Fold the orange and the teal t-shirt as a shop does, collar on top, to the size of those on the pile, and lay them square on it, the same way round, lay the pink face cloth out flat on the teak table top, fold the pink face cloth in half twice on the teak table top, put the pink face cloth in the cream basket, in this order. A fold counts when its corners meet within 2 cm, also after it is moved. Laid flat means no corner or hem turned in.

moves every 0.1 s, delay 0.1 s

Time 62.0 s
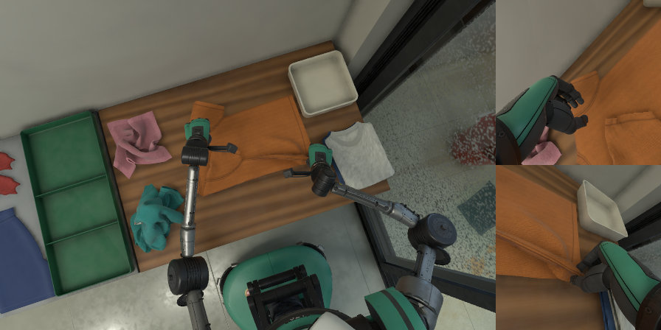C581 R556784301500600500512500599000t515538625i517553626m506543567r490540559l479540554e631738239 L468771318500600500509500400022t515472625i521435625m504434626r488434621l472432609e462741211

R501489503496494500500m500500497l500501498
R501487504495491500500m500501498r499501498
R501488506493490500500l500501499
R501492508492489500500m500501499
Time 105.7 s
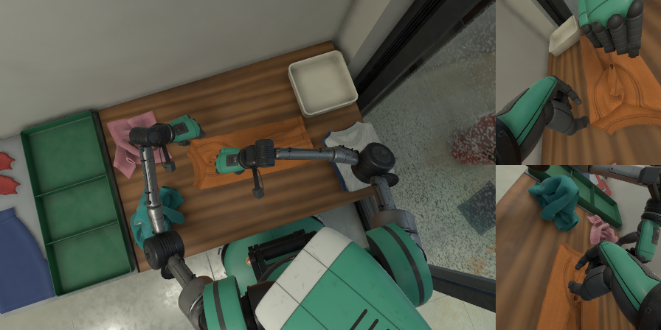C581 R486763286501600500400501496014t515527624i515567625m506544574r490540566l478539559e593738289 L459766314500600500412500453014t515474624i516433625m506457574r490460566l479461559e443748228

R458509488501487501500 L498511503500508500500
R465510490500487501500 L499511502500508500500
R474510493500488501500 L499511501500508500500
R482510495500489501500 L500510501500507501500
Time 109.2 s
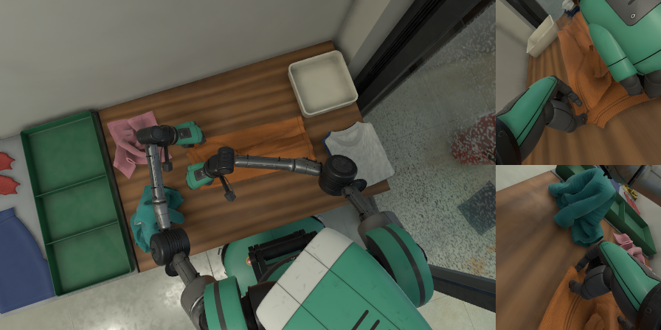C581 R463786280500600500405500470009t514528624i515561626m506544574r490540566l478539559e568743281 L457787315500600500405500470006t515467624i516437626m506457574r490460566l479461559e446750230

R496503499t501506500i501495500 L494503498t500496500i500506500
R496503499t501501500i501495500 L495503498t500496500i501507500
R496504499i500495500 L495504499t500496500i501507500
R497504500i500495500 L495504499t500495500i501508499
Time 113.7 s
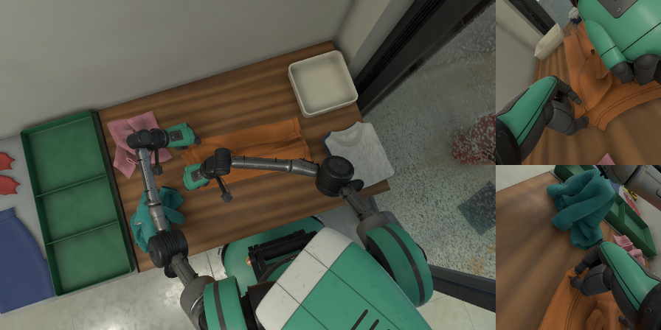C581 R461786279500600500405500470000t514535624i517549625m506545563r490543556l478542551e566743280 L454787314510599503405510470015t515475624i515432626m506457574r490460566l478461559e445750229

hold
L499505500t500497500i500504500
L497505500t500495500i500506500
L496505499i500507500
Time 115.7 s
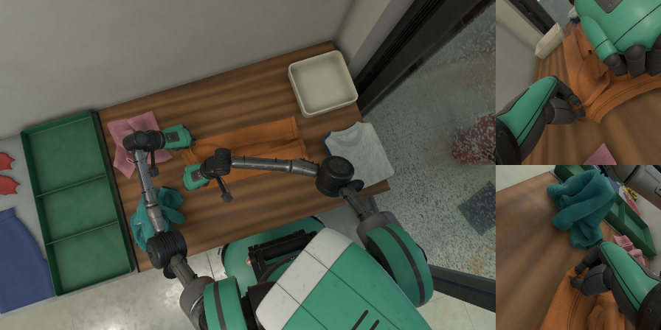C581 R461786279500600500405500470000t514535624i517549625m506545563r490543556l478542551e566743280 L451787313510599504405511470000t515458625i515441627m506457574r490460565l478461559e444749228

Lt502484494i503519493m500500497
Lm500500497r500500497l501499497
Lm500500497r500500497l501500498
Lm500500497l500500498
R500501500 L498502499m500500497r500500497l500500498
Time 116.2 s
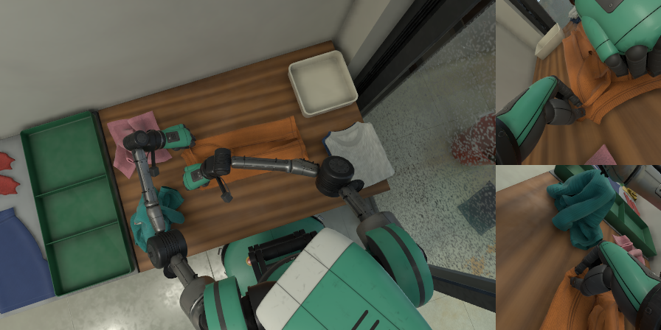C581 R461786279500600500405500470000t514535624i517549625m506545563r490543556l478542551e566743280 L451787313510599504405511470000t515457625i516442626m506456570r491460561l479460556e444749229

R500496500500500501500 L498497499499500501500m500500497l500500498
R499491500 L498491499499500502500m500500497r499499497l500499498
R498485499499500502500 L498484499499500503500m500500497l500499498
R498480498499500502500 L498479499499500504500m500500497
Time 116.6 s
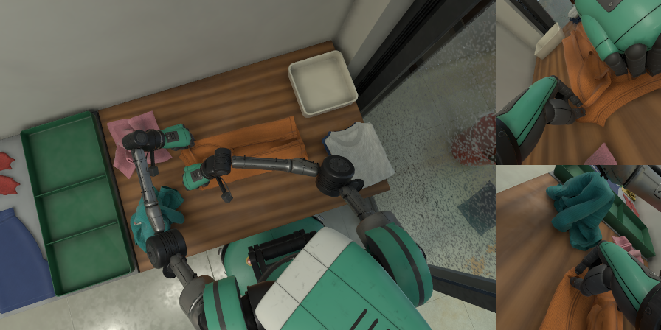C581 R461784279499600500405499470000t514535624i517549625m506545563r490543556l478542551e567743280 L450786313509600503405509470000t515457625i516443626m506456566r490460558l479460553e444749229

R498477498499500503500 L498477499499500504500m500499498r500499499l500499499
R497476498499500503500 L498475499498500504500m500499498l500499499
R497475497499500503500 L498475498498500504500r500498499
R497476496499500503500 L497476498498500505500
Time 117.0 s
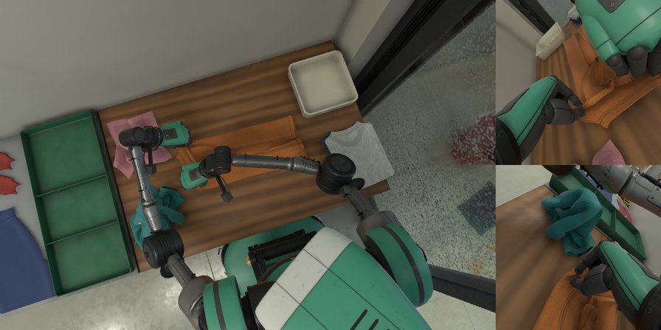C581 R460776278496600499405496470000t514535624i517549625m506545563r490543556l478542551e567741282 L449777312504600501405504470000t515457625i516443626m506455563r490459557l478459552e442746229

R497477497499500503500e501492505 L497477497499500505500
R497480497499500503500 L498480497499500504500
R498483498499500502500 L499483497499500503500
R499489498499500502500 L499489498498500502500
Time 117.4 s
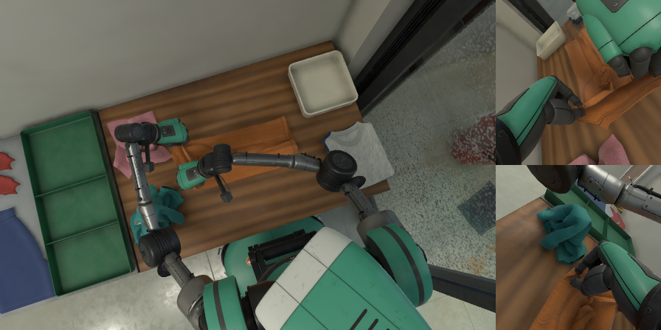C581 R458767277492600498405491470000t514535624i517549625m506545563r490543556l478542551e567738283 L448767311497600500405497469000t515457625i516443626m506455563r490457556l478458551e440743230

R499494499 L499494499
hold
hold
hold
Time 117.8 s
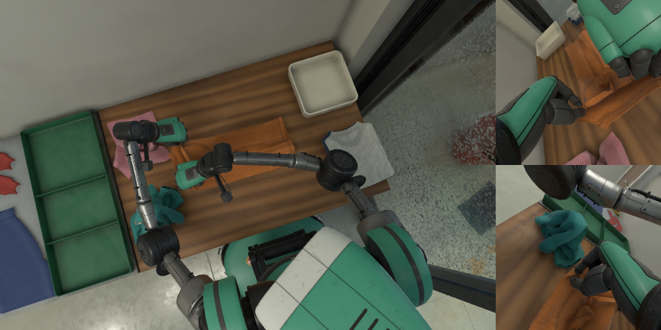C581 R458764276490599497405489470000t514535624i517549625m506545563r490543556l478542551e567737284 L447765311495600498405495469000t515457625i516443626m506455563r490457556l478458551e440742231

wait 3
R506496501500500501500 L506496501500500501500
R513491503499500502500 L512491503500500502500
R518488506499500503500 L518487505500500503500
R521487507499500503500 L521487506499500503500
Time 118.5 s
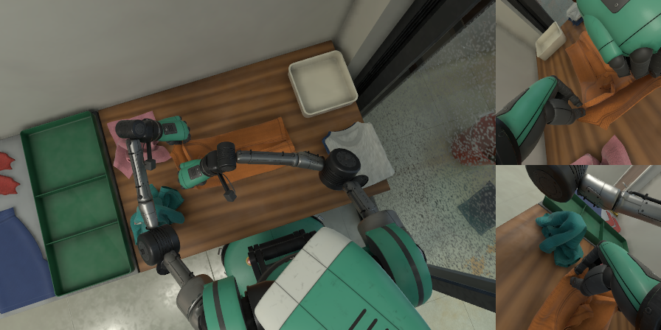C581 R461762277488599496406487470000t514535624i517549625m506545563r490543556l478542551e569738284 L450762312494600498405493469000t515457625i516443626m506455563r490457556l478458551e441742232

R524487507499500503500 L523487506499500503500
R526487507498500503500 L525487507499500503500e504491509
R530489508498500504500 L529488508499500503500e502489509
R533490510498500505500 L532489509499500504500
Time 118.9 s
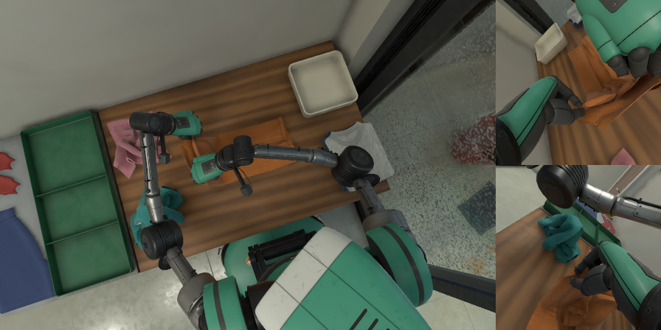C581 R470756280483598495406482470000t514535624i517549625m506545563r490543556l478542551e579739287 L459757314489599496405488470000t515457625i516443626m506455563r490457556l478458551e443740235

R537493511498500505500 L536493509498500504500
R539494512498500506500 L540493511498500505500
R542496512498500507500 L542495512498500505500
R543497512497500507500 L544496512499500505500
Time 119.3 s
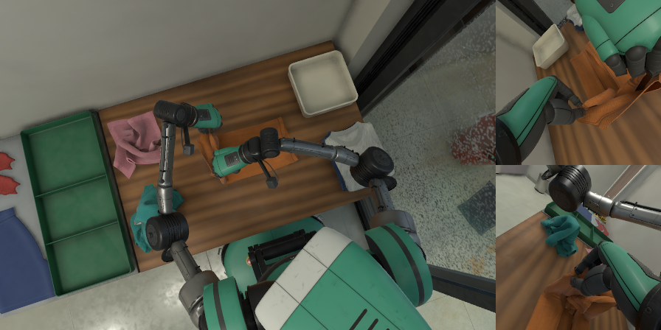C581 R485753284475597492408474471000t514535624i517549625m506545563r490543556l478542551e594742287 L474754318483598494406482470000t515457625i516443626m506455563r490457556l478458551e447737241

R544499513497500507500 L544499512499500505500
R544502513497499507500 L544502512499500505500e521489518
R543509513497499507500 L544508512498500505500e517483516
R542515513497499507500 L543514512498500505500e514479515
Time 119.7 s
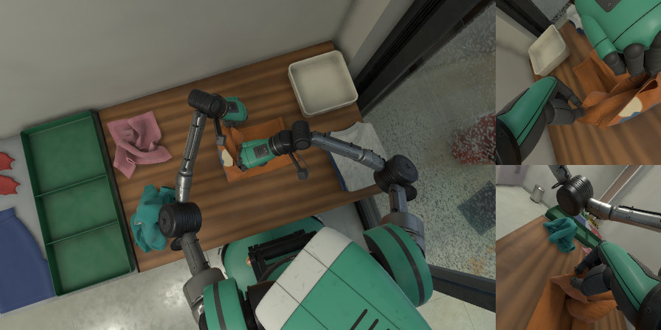C581 R502753289465593489411463472000t514535624i517549625m506545563r490543556l478542551e613746282 L491754323475597492408474470000t515457625i516443626m506455563r490457556l478458551e456734249

R540520512498500506500 L540519511499500505500e517484514
R537522511498500506500 L536522511499500505500e523492513
R532522509498500505500 L532522510499500504500e526497511
R528522508498500505500 L528521508499500503500
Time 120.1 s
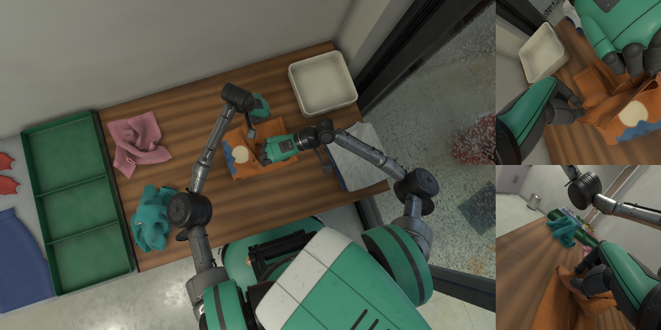C581 R518761294456589487415454473000t514535624i517549625m506545563r490543556l478542551e628748272 L507762328468594489410466471000t515457625i516443626m506455563r490457556l478458551e464727255

R524521507498500504500 L524519507500500503500
R521521506498500504500e514500486 L521520506500500503500
R518520505499499503500 L518520505
R516519504499499502500 L516519504500500502500e516495504
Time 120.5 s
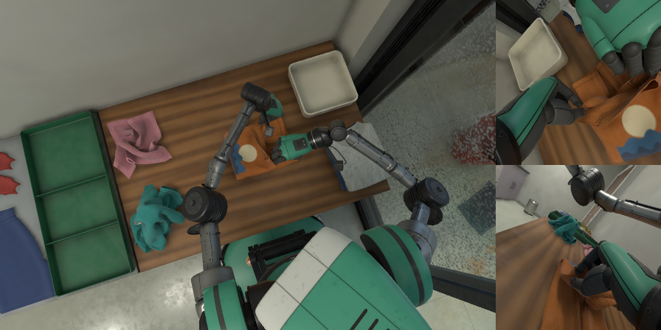C581 R527769297451586485418448474000t514535624i517549625m506545563r490543556l478542551e636750265 L516770331464592488412462472000t515457625i516443626m506455563r490457556l478458551e474727258

R512517502499500502500 L513518503499500502500e512493504
R509514502499500502500 L509514503500500502500e510492504
R506510501 L505509501
hold
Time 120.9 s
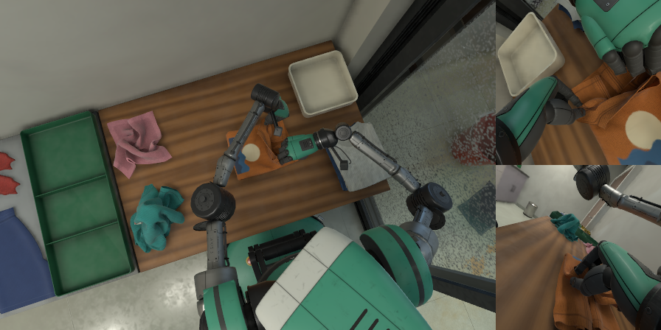C581 R532776298448584483420446474000t514535624i517549625m506545563r490543556l478542551e638751261 L521777332461591487413459472000t515457625i516443626m506455563r490457556l478458551e480725260

hold
hold
hold
hold
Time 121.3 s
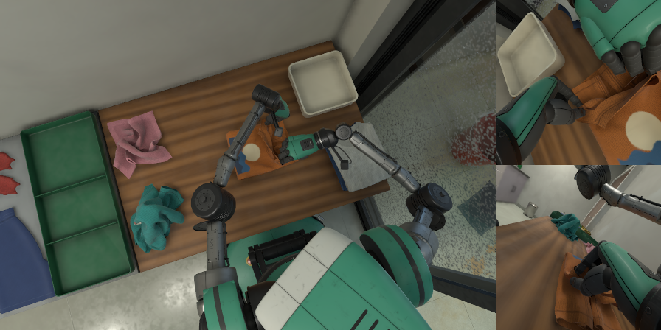C581 R532776298448584483420446474000t514535624i517549625m506545563r490543556l478542551e638751261 L521777332461591488413460472000t515457625i516443626m506455563r490457556l478458551e480724259

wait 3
R502501501500500502500 L502502501499500501500
R504503501499500503500 L505504502499500502500
R507505502499500504500 L508505503499500503500e515492503
R509506502499501505500 L508505503500500503500e515491504
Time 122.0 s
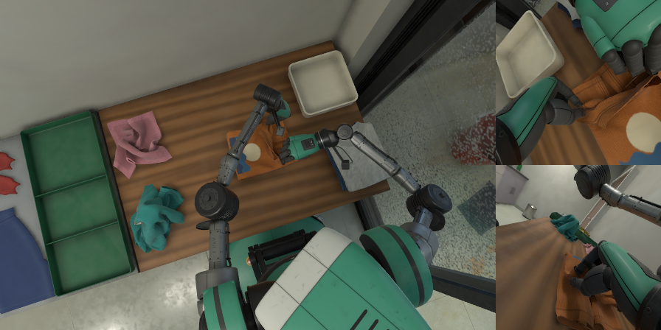C581 R533777299446582483421443475000t514535624i517549625m506545563r490543556l478542551e638751260 L522778332460591487414458472000t515457625i516443626m506455563r490457556l478458551e483724260

R508506502498500505500 L507505503500500503500e516492502
R506505502 L506504502e514495502
R503503501499500502500
hold
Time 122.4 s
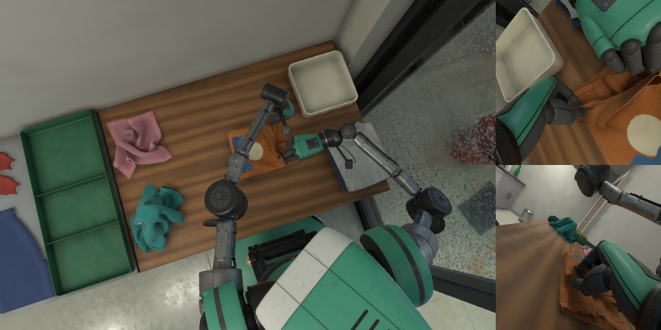C581 R535779299442579481425439476000t514535624i517549625m506545563r490543556l478542551e639753258 L525780333457589486415455473000t515457625i516443626m506455563r490457556l478458551e489721261

R500500500500500500500
L500500499
hold
hold
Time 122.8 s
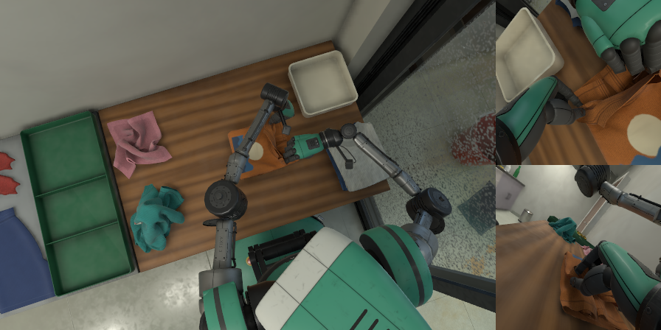C581 R536779299441579481425438476000t514535624i517549625m506545563r490543556l478542551e639753258 L525780333457589487415455472000t515457625i516443626m506455563r490457556l478458551e489721261

hold
R501499500i503484493 L501499500t502485494i503517494
R502498500t501510497i501492497m500499503r500499502l500499501 L502499501t501493497i502511496m500500502r500501502l500501501
R503498501t501501499i499506500m500498507r501497505l501499503 L503498501t500505499i500500498m500501508r500502507l501501503
R503498501t500495500i498514500m500499507r500499506l501498508 L503498501t500512499i499493499m500500507r500502508l501502507e507493502
R503498501t501494500i498515500m500500506r500499505l501499505 L503497501t500513500i499492500m500501504r500501507l500501504e506493502
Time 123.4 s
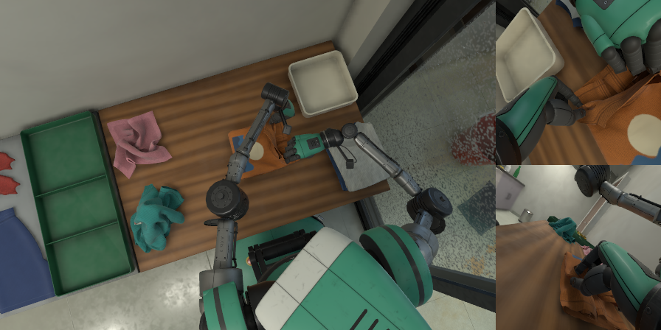C581 R536779300441579481425438476000t514535624i517550625m506544566r490542558l478541552e639753258 L525780334457589486415455473000t515459624i516443626m506456565r490459559l478459552e490720261

R502497500m500500502 L502497501t500511500m500500502r500500504e506495502
R502498500i499504500m500500502r500500502l500500502 L503498500499500500500t500504500m500500502l500500502e506499501
R502498501m500500502r500500502 L502498501m500500502e506498500
R502499501r500500502 Lm500500502e504499500
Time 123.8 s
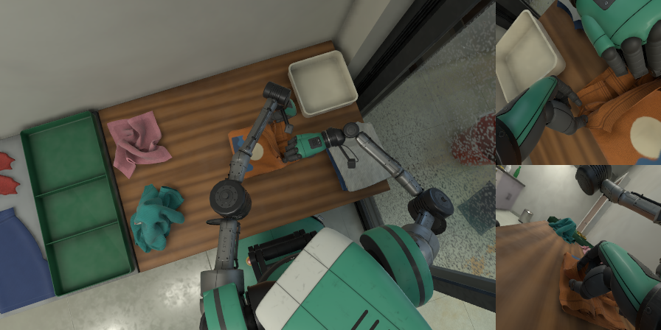C581 R537778300441579481425438476009t515530624i515564625m507543572r490541563l479540557e640752258 L526779334457589486415455473011t515472624i515436626m507456571r490460566l478460557e493718261

Rm500500502r500500502l500500501 Lm500500502l500500501
hold
Rr500499501 Lm500500502
hold
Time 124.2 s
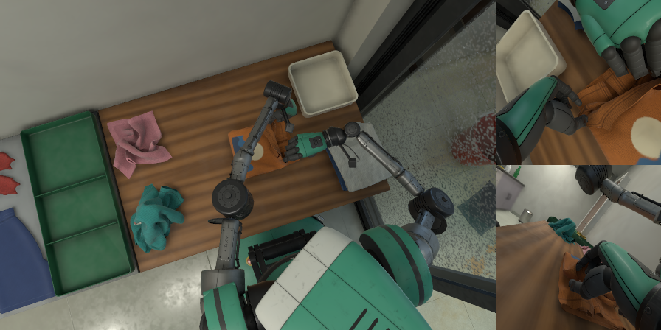C581 R538778300441579481425438476010t515529624i515565625m507543574r490541565l478540559e640752258 L527779334457589486415455473010t515471624i515435626m507456573r490460566l478460559e494718261

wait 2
Rt500499500i500501500 L501499500i500499500
R504498501501500499500t500497500i500503500 L502498500501500498500t500503501i500497500
R508497502501500498500 L503496500502500496500
R511495503501500496500 L502494500502500494500t500502500
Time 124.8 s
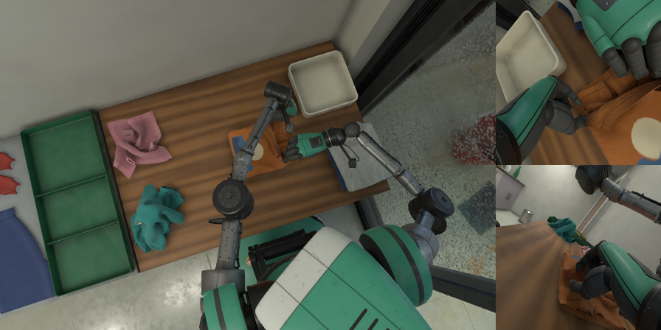C581 R538778300442579481425439476011t515528624i515566625m507543574r490540566l478540559e640752258 L527779334458589486415455473012t515472624i515434626m507456575r490460566l478460559e493718261

R510493503501500495500 L502492500502500492500e479498500
R506489503502500493500 L501489499503500491500e474496500
R502487502503500492500 L499486498503500491500e471496498
R498484501504500490500 L496483495502500492500e470496497
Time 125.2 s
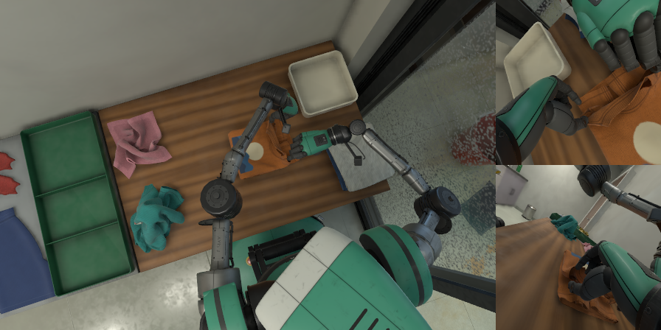C581 R542776302447583483421444475014t515526624i515567625m507543575r490540566l478540559e643748259 L528776335466594490411465472014t515474624i515433626m507456575r490460566l478460559e485718261

R496483500503500489500 L493482494502500492500e469497496
R493480500503500490500 L492481493502500493500e469497494
R492480500503500491500 L491480493502500493500e472498493
R491482500503500492500 L491482492501500494500
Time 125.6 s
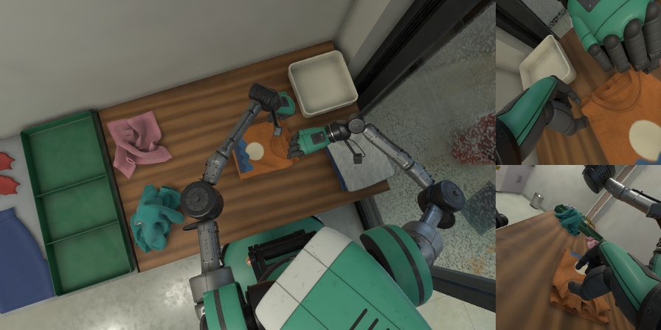C581 R541769302459590487414457473014t515526624i515567625m507543575r490540566l478540559e643743263 L527769333477597493408476471014t515474624i515433626m507456575r490460566l478460559e473716260

R491485500502500494500 L492485494501499495500
R494491499501500497500 L495492496
L498496499500500499500
hold
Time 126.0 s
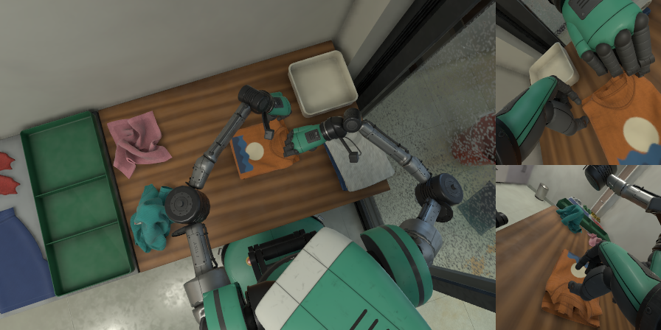C581 R538763302467594490410466472014t515526624i515567625m507543575r490540566l478540559e640741268 L524763330483598495406483470014t515474624i515433626m507456575r490460566l478460559e465716257

R501500500500500500500 L501500500
hold
hold
hold
